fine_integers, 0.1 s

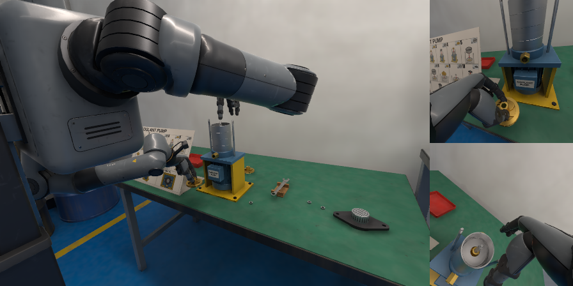R 580 -21 343, 0 -1 -100, 100 9 0, 96, tips 17 -11 122, 29 103 125, 6 105 125, -13 40 67. L 406 47 114, 27 -31 -91, -77 -64 -1, 5, tips 17 -31 123, 25 -60 125, 6 -45 63, -14 -43 56. Base. Camera -95 -498 456, 74 61 -27, 62 -78 -8
58009,-2090,34274,21186,23096,-128,9600,1683,-1124,12209,2870,10256,12467,560,10535,12503,-1311,4030,6652,40575,4697,11399,26453,-12341,5636,534,1675,-3058,12331,2469,-6010,12453,560,-4474,6335,-1359,-4313,5632,0,0,0

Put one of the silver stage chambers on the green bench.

57447,1001,34959,21388,22912,-132,9600,1612,-1117,12247,2893,10380,12391,560,10538,12499,-1324,4034,6620,41609,4865,6887,26552,-12133,5669,0,2045,-4360,11945,2375,-4790,11992,560,-4476,6327,-1350,-4321,5635,0,1,-1
